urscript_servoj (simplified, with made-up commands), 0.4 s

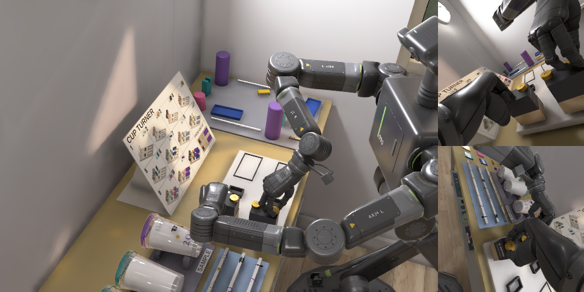R joints 93 12 -102 116 47 -77 93, 382 77 925, 0 1 -100, 94 35 1, 14, tips 8 32 123, 24 59 124, 5 64 125, -10 43 56, -22 42 51. L joints 69 18 -65 43 133 -82 -90, 536 38 917, -16 -53 -84, 18 82 -55, 0, tips 21 -44 80, 17 -51 125, 6 -43 75, -10 -40 67, -22 -39 60. Torso joints 298. Base. Camera 670 1135 2029, -8 -77 -63, -100 6 6
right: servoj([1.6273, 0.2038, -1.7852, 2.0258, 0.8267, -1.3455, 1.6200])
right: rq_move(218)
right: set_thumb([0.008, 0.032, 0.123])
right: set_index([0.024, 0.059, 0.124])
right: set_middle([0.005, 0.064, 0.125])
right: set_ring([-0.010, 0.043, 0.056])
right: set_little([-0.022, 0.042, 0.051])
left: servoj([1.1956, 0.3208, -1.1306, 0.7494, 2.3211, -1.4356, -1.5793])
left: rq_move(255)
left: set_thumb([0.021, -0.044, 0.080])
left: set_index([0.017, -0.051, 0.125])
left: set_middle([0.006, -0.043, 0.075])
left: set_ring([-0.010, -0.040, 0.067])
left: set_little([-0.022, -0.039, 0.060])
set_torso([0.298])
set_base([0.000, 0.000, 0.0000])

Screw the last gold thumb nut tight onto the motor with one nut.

right: servoj([1.6306, 0.2134, -1.7871, 2.0217, 0.8297, -1.3182, 1.5766])
right: rq_move(253)
right: set_thumb([0.024, 0.070, 0.104])
right: set_index([0.021, 0.044, 0.118])
right: set_middle([0.005, 0.043, 0.115])
right: set_ring([-0.011, 0.043, 0.056])
left: servoj([1.1834, 0.3115, -1.1398, 0.7333, 2.3089, -1.4309, -1.5918])
left: set_index([0.016, -0.053, 0.125])
left: set_little([-0.023, -0.039, 0.061])
set_base([0.000, 0.000, -0.0001])
